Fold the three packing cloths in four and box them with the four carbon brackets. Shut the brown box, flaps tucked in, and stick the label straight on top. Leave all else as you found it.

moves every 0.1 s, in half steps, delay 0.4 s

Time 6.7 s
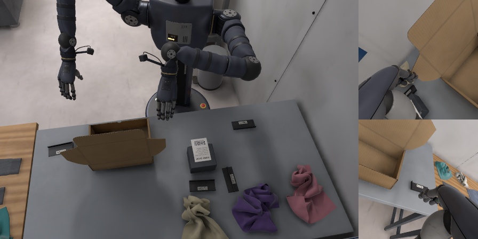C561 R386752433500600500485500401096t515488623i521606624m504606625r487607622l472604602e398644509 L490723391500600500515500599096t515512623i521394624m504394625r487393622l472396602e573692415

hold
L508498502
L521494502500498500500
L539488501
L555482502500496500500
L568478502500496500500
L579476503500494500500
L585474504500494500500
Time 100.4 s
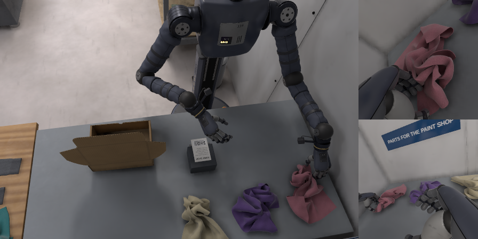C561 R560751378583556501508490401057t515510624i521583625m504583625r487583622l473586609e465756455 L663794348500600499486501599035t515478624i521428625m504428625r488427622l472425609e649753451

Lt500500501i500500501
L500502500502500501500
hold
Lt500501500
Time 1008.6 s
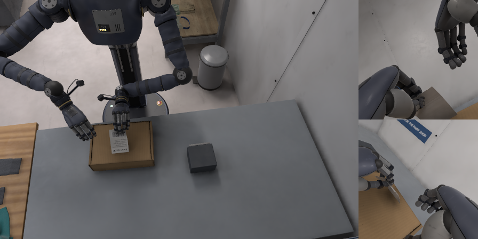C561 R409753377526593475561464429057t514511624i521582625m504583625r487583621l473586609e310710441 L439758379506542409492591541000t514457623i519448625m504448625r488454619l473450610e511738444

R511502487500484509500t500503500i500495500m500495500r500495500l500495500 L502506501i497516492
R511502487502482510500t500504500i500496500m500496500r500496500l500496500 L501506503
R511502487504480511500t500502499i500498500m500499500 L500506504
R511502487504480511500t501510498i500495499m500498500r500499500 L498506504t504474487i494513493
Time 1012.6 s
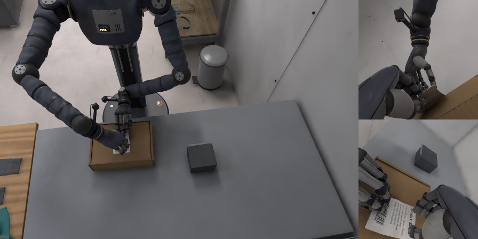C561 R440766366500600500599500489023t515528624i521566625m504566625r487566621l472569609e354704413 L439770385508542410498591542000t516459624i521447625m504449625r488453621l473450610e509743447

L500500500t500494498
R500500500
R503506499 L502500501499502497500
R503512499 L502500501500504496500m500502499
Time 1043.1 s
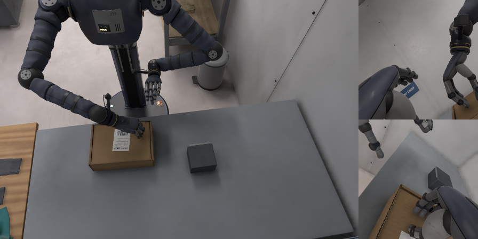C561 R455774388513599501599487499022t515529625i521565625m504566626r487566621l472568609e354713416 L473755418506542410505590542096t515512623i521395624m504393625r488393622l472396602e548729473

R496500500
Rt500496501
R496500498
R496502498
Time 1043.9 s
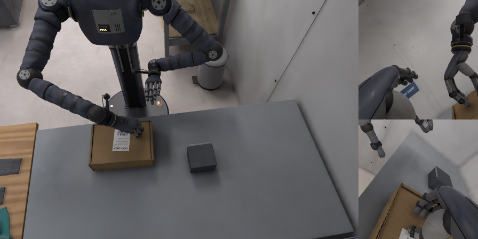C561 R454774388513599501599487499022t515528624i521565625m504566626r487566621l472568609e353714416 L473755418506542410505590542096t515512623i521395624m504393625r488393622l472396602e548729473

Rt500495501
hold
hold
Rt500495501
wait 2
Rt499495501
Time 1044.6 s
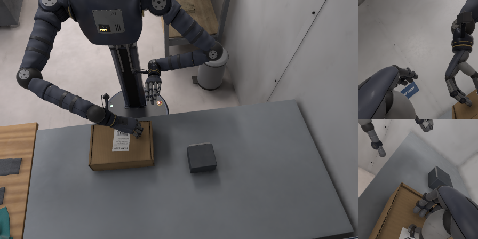C561 R454774388513599502599487499022t515529624i521565625m504566626r487566621l472568609e352714416 L473755418506542410505590542096t515512623i521395624m504393625r488393622l472396602e548729473

hold
hold
hold
hold
Rt499496501
hold
hold
hold
hold
hold
Rt500497501
hold
hold
Rt499497501
hold
Rt499497500
hold
hold
hold
hold
hold
hold
hold
Rt499498500
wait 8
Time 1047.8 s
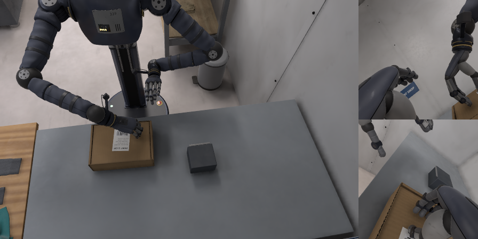C561 R454774388513599502599487499023t515528625i521565625m504566626r487566621l472568609e352713416 L473755418506542410505590542096t515512623i521395624m504393625r488393622l472396602e548729473

Rt499498501
hold
hold
hold
hold
hold
Rt499498500
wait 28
R494496499499500502500t499490500i500508500m500507500r500508500l500507500
R485490499t499488500m500508500l500508500
R478490500500502504500t500491500
R472494502499502506500t501499500
R467498499498502508500t501502500i500501500
R467498499500502509500
R468500498501502507500
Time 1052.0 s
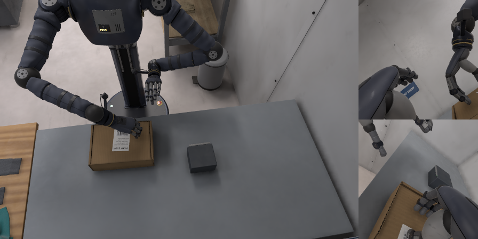C561 R452773388512599501599488499036t514520625i521571625m504571626r487572622l472574609e351713416 L473755418506542410505590542096t515512623i521395624m504393625r488393622l472396602e548729473

R470502498499500506500t500501500
R475506501499500506500
R482510500
R491512500501500503500
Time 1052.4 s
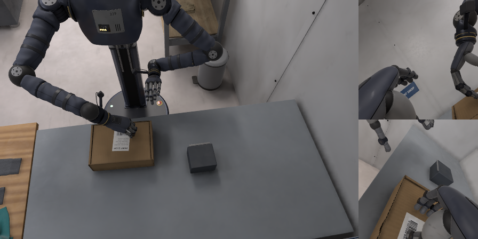C561 R444772387506600501600494497039t515519624i521573625m504574626r487574621l472576609e347710416 L473755418506542410505590542096t515512623i521395624m504393625r488393622l472396602e548729473

R497510501e501496498
R502506501
R500508500
hold
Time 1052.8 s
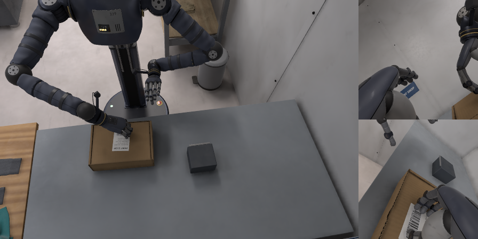C561 R439774387503600500600497497039t515520624i521574625m504574626r487574621l472576609e344709417 L473755418506542410505590542096t515512623i521395624m504393625r488393622l472396602e548729473

hold
hold
hold
hold
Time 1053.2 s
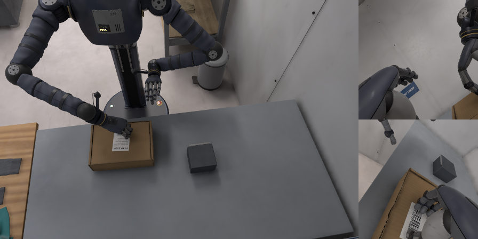C561 R439774387502600500600498497039t515520624i521574625m504574626r487574621l472576609e344709417 L473755418506542410505590542096t515512623i521395624m504393625r488393622l472396602e548729473

hold
Rm500499500
hold
hold
Rm500500499
Rt500501500
hold
Rm500500501
hold
hold
hold
hold
hold
Rm500501500
Rt501501500
hold
hold
hold
hold
hold
Rt500501500
hold
hold
hold
Rm500500499
hold
hold
Rm500500501
Rm500500501
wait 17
Rm500499500
hold
hold
hold
Rm500501500
hold
hold
hold
hold
hold
hold
hold
hold
hold
hold
hold
hold
R502508501499500502500
hold
R502508501499500502500t500501501
R500508500501500503500
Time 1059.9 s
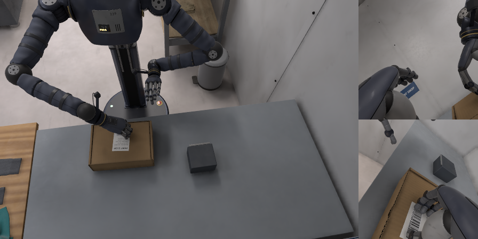C561 R439774387502600501600498497039t515520624i521574625m504574625r487574621l472576609e344708417 L473755418506542410505590542096t515512623i521395624m504393625r488393622l472396602e548729473

R500510500501500503500
hold
Rt500502499
hold
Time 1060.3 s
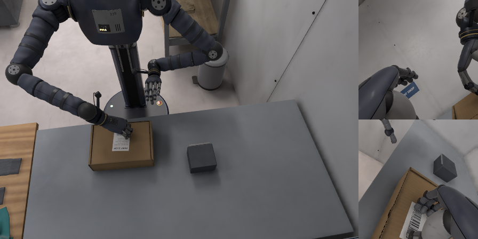C561 R439774387500600500600500497039t515520625i521573625m504573625r487574621l472576609e345708417 L473755418506542410505590542096t515512623i521395624m504393625r488393622l472396602e548729473

hold
hold
Rm500502501
R497504501t499500500
R497494501
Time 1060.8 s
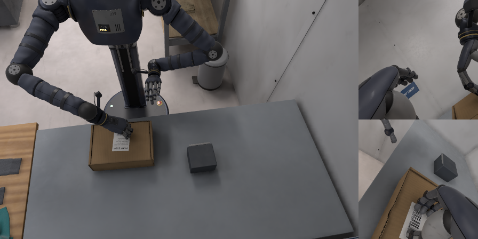C561 R440774387500600500600500497037t515521624i521573625m504573625r487574621l472576609e345708416 L473755418506542410505590542096t515512623i521395624m504393625r488393622l472396602e548729473

R500488496t500499500i500501500
R502486487
R501490480m500499500
R502496474i500499500
R500500473i500499500
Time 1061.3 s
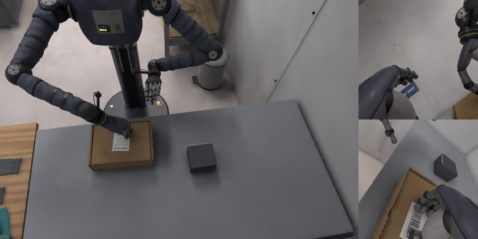C561 R439774387499600500600501497038t515521624i521574625m504574625r487574621l472576609e345708416 L473755418506542410505590542096t515512623i521395624m504393625r488393622l472396602e548729473

R500500473
R501502476
R503508481
R499512488
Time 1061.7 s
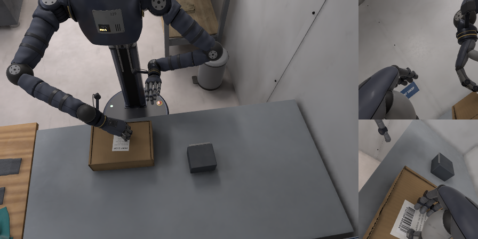C561 R440772383499600500600501497038t515520624i521574625m504574626r487574621l472576609e346707416 L473755418506542410505590542096t515512623i521395624m504393625r488393622l472396602e548729473

R500512496
R499510497
R500508500
R498510499
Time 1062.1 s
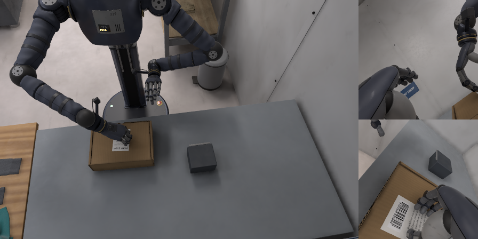C561 R440773378499600500600501497038t515520624i521573625m504574626r487574621l472576609e349708415 L473755418506542410505590542096t515512623i521395624m504393625r488393622l472396602e548729473

hold
Ri500501500m500502500
Rm500502501
Rm500503501
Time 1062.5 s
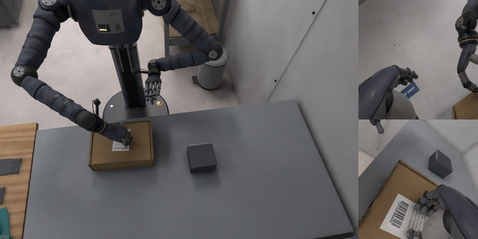C561 R440774378500600500600500497037t515520624i521573625m504572625r487574621l472576609e350709415 L473755418506542409505590542096t515512623i521395624m504393625r488393622l472396602e548729473

hold
Ri500501501
Rt500499500
R498508499
R498500499m500503501
R498490499
R500486491
R501488480m500499500e509488495
R501494476i500500499
R502498474
R502500474
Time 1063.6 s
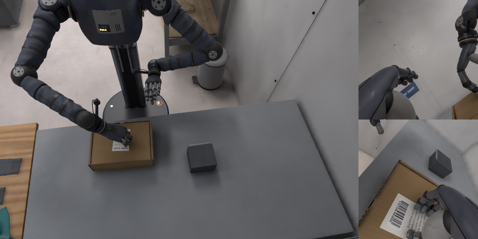C561 R439773378499600500600501497040t515520624i521574626m504575626r487574621l472576609e349709415 L473755418506542410505590542096t515512623i521395624m504393625r488393622l472396602e548729473

R501500476
R499506479
R501512485
R500512491
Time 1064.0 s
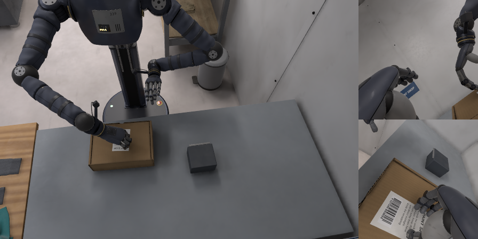C561 R440772373499600500600501497039t515520624i521574625m504575626r487574621l472576609e352708414 L473755418506542410505590542096t515512623i521395624m504393625r488393622l472396602e548729473

R500508496
R498508499
R498510499m500499500
hold
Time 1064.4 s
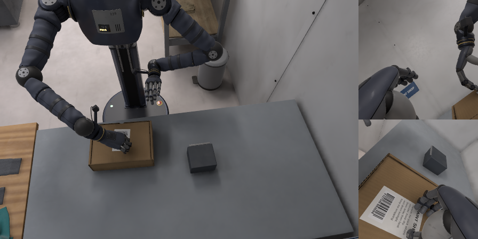C561 R440773368499600500600501497040t515520624i521574625m504574626r487574621l472576609e355709414 L473755418506542410505590542096t515512623i521395624m504393625r488393622l472396602e548729473

hold
hold
Rt500501500m499501500
Ri500500501m499501501
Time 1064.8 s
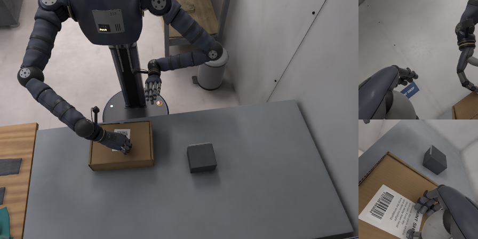C561 R440774368500600500600500497039t515520624i521574625m504573625r487574621l472576609e356710414 L473755418506542409505590542096t515512623i521395624m504393625r488393622l472396602e548729473

hold
Ri500499501
hold
R497510501
Rt500502500i500495499m500498500r500498500l500497500
R496506500t500510500i500493499m500490500r500489500l500489500
R496500500t500510500
R496494500t500504500i500495500m501495500r500495500l500495500
R496490500t500503500i500496500m501497500r500498500l500498500
R494490499t500502500i500496500r500499500
R494492499500500496500t500504499i500499500
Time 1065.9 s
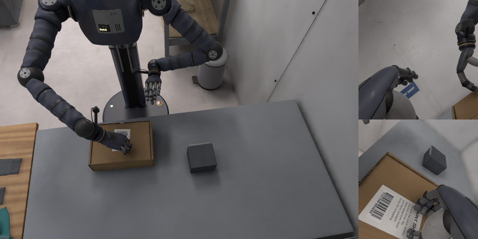C561 R440774368500600500600500497032t515523624i521570625m503571625r487571622l472572609e356710414 L473755418506542410505590542096t515512623i521395624m504393625r488393622l472396602e548729473

R494496499t500501500i500499500
R491500500500500496500t500504499i500498500m500499500
R491500500500500496500t500499500i500499500
R491502500500500496500
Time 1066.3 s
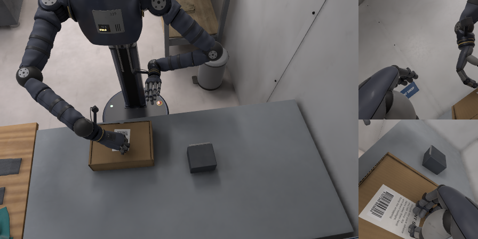C561 R439772368499600500600501497019t515530624i521564625m504564625r487564622l472566609e355709414 L473755418506542410505590542096t515512623i521395624m504393625r488393622l472396602e548729473

R494506499502500496500t500498501
R496510500m500501500
R497510501
R500508500
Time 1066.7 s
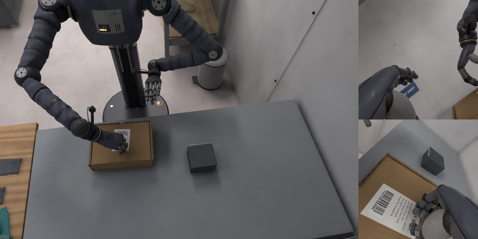C561 R438772368503600500600497497015t515533624i521562625m504562625r487563622l472565609e352710415 L473755418506542410505590542096t515512623i521395624m504393625r488393622l472396602e548729473

R500508500
R500510500
R500512500
Rt499500500
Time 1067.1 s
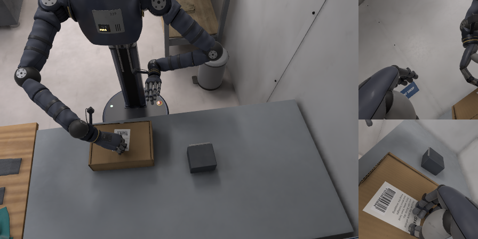C561 R437773368504600501600496497017t515531625i521562625m504563625r487563622l472565609e352712416 L473755418506542410505590542096t515512623i521395624m504393625r488393622l472396602e548729473

hold
hold
hold
R502512501498500504500
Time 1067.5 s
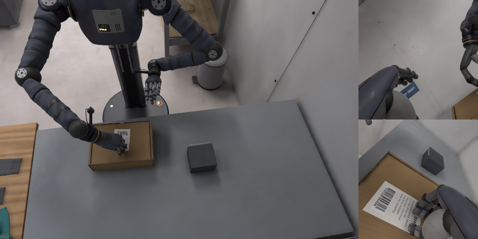C561 R437774368504600501600496497017t516531624i521562625m504563625r487563622l472565609e352712416 L473755418506542409505590542096t515512623i521395624m504393625r488393622l472396602e548729473

R502512501498500508500
R502512501500500509500t498500500e509488495
R500510500500500509500
hold
R498510499t499501500
Rm499500501
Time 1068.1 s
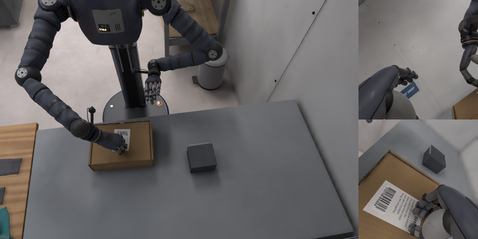C561 R437774368500600500600500497017t515531624i521562625m504563625r487563622l472565609e353711415 L473755418506542409505590542096t515512623i521395624m504393625r488393622l472396602e547729473

Ri500501501
Ri500501501m499501501
Rt501500500
Ri500502501
